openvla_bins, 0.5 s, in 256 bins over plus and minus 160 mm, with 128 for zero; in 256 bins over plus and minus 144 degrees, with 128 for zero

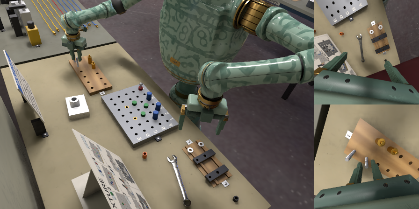R -426 -246 1270, -10 71 70, 97 22 -8, 26. L 136 76 771, -9 71 70, 99 13 -1, 110. Base. Camera 1681, 10 -71 -69

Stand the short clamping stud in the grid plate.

126 141 141 128 128 128 59 128 128 128 128 128 128 255 128 128 128
